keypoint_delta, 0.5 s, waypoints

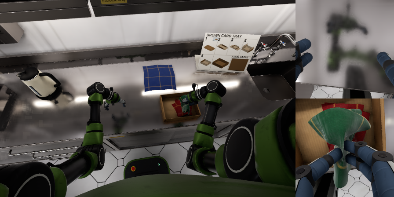R 270 786 401, -1 99 17, 100 0 3, 0, tips 0 -11 145, 12 5 147, -12 7 147. L -223 845 402, -4 100 -1, 99 4 15, 100, tips 0 59 146, 12 -58 147, -12 -58 147. Base. Camera 927, 0 88 48, 100 0 0

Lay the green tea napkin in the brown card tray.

R446540534504503480495503482t500530481i500476486m500475486 L500500500504500500495500499t500500500i500500500m500500500
